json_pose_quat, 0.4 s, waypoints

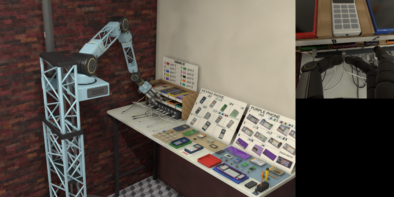R 813 292 104, 60 -9 -80, -10 -99 3, 4, tips 0 -18 158, 30 94 177, 0 10 161, -30 93 177. Camera -784 -1841 1063, 55 76 -34, 81 -58 1
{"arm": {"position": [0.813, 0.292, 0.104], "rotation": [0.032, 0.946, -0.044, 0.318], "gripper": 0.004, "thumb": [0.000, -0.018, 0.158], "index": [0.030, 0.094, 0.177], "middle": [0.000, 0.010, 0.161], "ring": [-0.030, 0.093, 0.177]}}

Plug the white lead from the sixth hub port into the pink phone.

{"arm": {"position": [0.819, 0.290, 0.105], "gripper": 0.000, "thumb": [0.000, -0.012, 0.155], "middle": [0.000, 0.002, 0.157], "ring": [-0.030, 0.094, 0.176]}}
